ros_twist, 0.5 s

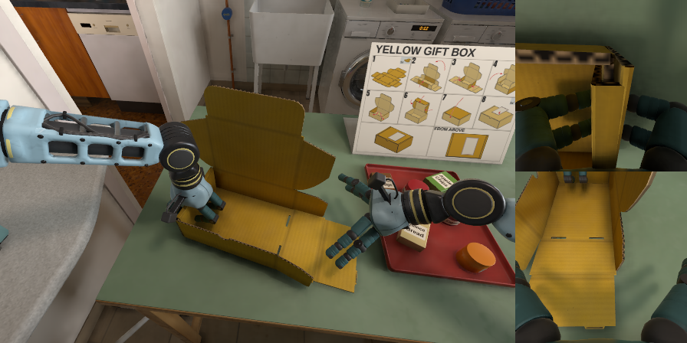R 409 -151 60, 24 73 -63, 95 -30 2, 112, tips 19 -95 113, 19 94 113, -19 93 114, -19 -95 113. L 439 155 -2, 0 0 -100, 28 96 0, 4, tips 19 11 106, 19 -9 106, -19 -10 106, -19 10 106. Base. Head 2 47. Camera 133 2 492, 68 3 -73, 4 -100 0

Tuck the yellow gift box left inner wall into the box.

right_twist: {linear: {x: -0.040, y: 0.058, z: -0.022}, angular: {x: -0.14, y: 0.06, z: 0.02}}
right_gripper: {position: 0.112}
right_thumb: {thumb_x: 0.000, thumb_y: 0.000, thumb_z: 0.000}
right_index: {index_x: 0.000, index_y: 0.000, index_z: 0.000}
right_middle: {middle_x: 0.000, middle_y: 0.000, middle_z: 0.000}
right_ring: {ring_x: 0.000, ring_y: 0.000, ring_z: 0.000}
left_twist: {linear: {x: 0.028, y: 0.080, z: -0.018}, angular: {x: 0.00, y: 0.00, z: 0.02}}
left_gripper: {position: 0.000}
left_thumb: {thumb_x: 0.000, thumb_y: 0.000, thumb_z: 0.000}
left_index: {index_x: 0.000, index_y: 0.000, index_z: 0.000}
left_middle: {middle_x: 0.000, middle_y: 0.000, middle_z: 0.000}
left_ring: {ring_x: 0.000, ring_y: 0.000, ring_z: 0.000}
cmd_vel: {linear: {x: 0.000, y: 0.000}, angular: {z: 0.000}}
head: {pan: 0.00, tilt: 0.00}
